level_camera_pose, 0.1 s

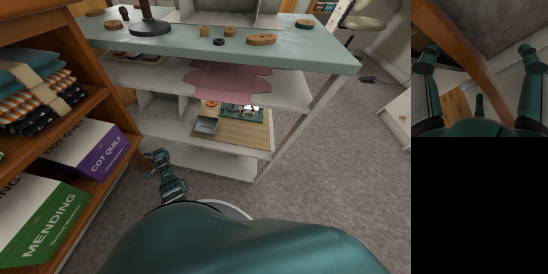R -356 832 407, -72 69 8, -68 -66 -31, 148, tips 0 -85 153, 73 42 153, -73 42 152. Base. Head -24 52. Camera 915, 0 79 61, 100 0 0
R411708352428569508432434469148t500500500i500500500m500500500 B500500500 E500500

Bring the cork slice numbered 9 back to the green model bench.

R411709352429569509432434469148t500501500
